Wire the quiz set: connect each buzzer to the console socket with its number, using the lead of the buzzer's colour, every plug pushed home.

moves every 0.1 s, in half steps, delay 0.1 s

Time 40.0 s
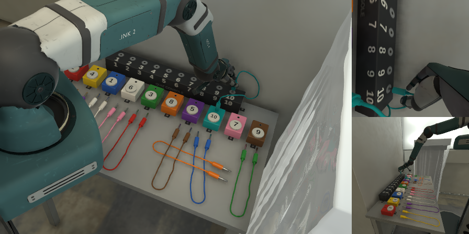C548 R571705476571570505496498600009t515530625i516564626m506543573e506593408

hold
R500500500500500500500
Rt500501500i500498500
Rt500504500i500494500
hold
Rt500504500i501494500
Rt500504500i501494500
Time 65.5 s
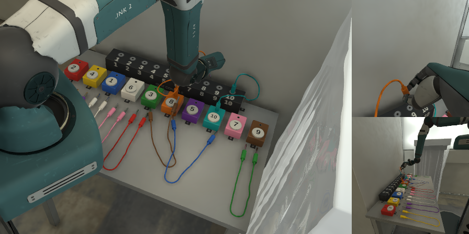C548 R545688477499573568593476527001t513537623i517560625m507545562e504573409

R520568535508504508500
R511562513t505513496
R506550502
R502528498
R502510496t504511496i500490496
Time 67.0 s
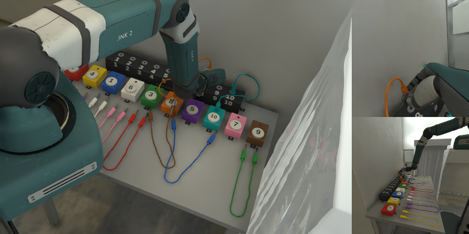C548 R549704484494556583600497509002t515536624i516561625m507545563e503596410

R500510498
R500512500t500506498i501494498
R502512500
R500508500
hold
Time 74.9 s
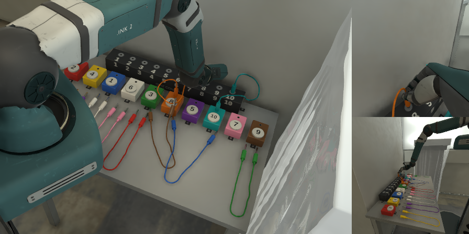C548 R550704485489570570599500516000t516539625i517555626m506543568e503591410

R500534498t500512496i501490496m500500497
R498538498t500514496i502488496m500500497
R498536498t499516494i502487495
R498538498t498518494i502486495m500501498
Ri502485494
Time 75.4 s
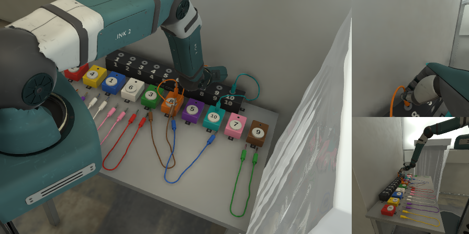C548 R550706485490569571599499516000t519537626i517554626m506544564e503594410

R500528500m500501499
hold
hold
R500508500
R498502500t498514495i502490496m500500501
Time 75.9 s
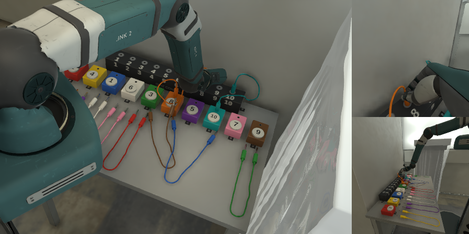C548 R550709485489570571599499516000t518537626i516554626m506545563e503596410

R498500500t498502498i500501499m500500502
R500498496t498492499i499509500m500497508
R501486484498502500500t498490499i499510499m500499509
R502470468500504500500t498489499i499510499
R501454450500506500500t499495500i499505500m500501504
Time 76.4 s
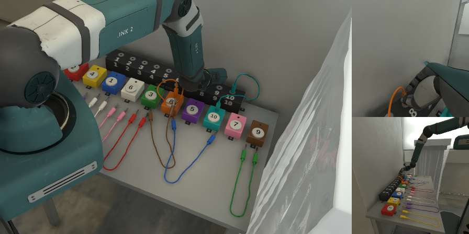C548 R550706482489571570599500515007t515531624i516562625m506543571e504593410

R495444436502508502500
R480440421510514507500
R463446410519520513500i500499500
R439470409525524519500
R421498412531524524500
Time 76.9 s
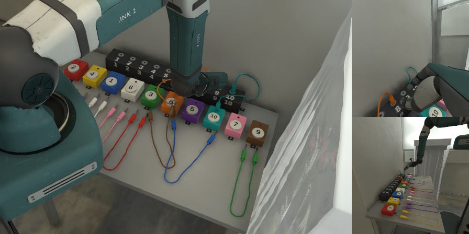C548 R545692462495563577600506502012t515528624i515566625m506544574e507574406

R410526422533522526500
R407544433535518526500
R413564444533516524500
R428582454529512523500
R454588470523510517500
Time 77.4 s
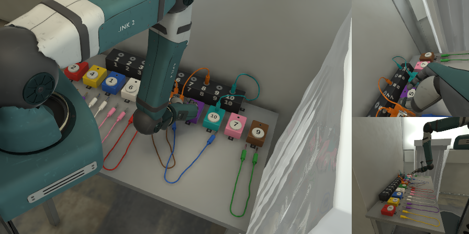C548 R523701444498537593595530490012t515528624i515566625m506544574e506586409

R475584485515506511500
R490568495506504506500
R498550498
R500526498
hold
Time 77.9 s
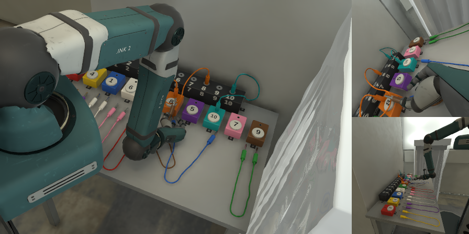C548 R518719441500528596592538489012t515528624i515566625m506544574e502609408

R502500498500500500500
R502500500
hold
R500502502
R499512514502500504500
R497522528504500510500
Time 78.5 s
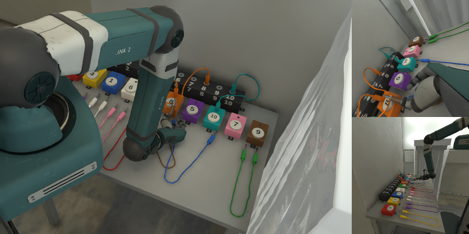C548 R518719441500528596592539489012t515528624i515566625m506544574e502610407

R496524538507500512500
R496522542506498510500
R498516536502498506500
R501508528500498502500
R501502516
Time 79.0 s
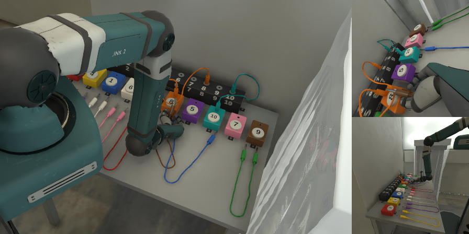C548 R517725451496523597588546492012t515528624i515566625m506544574e497614409

hold
R500500500500500500500
hold
Rt500505500i500495500
hold
Rt500505500i500495500
Rt500505500i500501500
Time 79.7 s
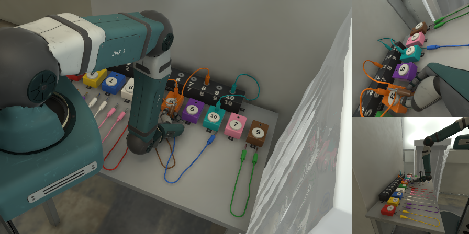C548 R517725452496523597588546493007t515531624i515562626m506544574e497614409

Rt500505500i500502500
Rt501502499i501497499
Rt501507497i501489497m500500498
Rt501512495i502484495m500500497
Rt501515495i502484495m500500497
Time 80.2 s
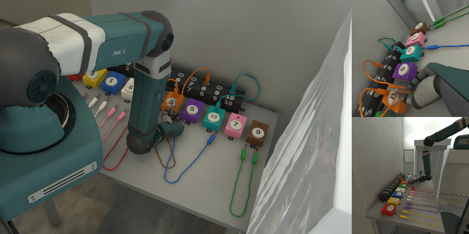C548 R517725452496523597588546493003t515534624i516560625m506544574e497614409

Rm500500497
Rm500500497
Rt502515495m500500497
Rm500500497
hold
